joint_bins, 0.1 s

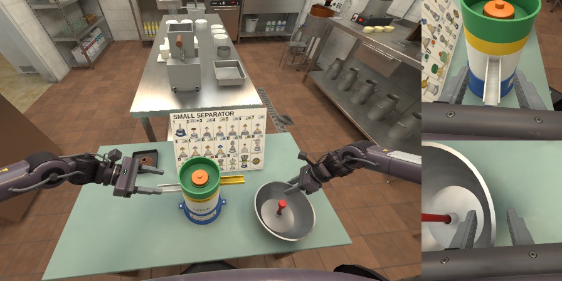R joints 84 78 -119 95 -43 22 55, 410 -353 75, 7 47 -88, 80 -55 -23, 40. L joints 90 76 -117 115 -26 35 47, 405 138 222, 1 -86 -51, -100 -1 0, 59. Torso joints 752. Base. Camera 133 -8 720, 66 -6 -75, -9 -100 0

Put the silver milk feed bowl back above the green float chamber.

127 127 128 127 129 129 128 0 127 137 130 125 128 129 128 208 128 128 128 128
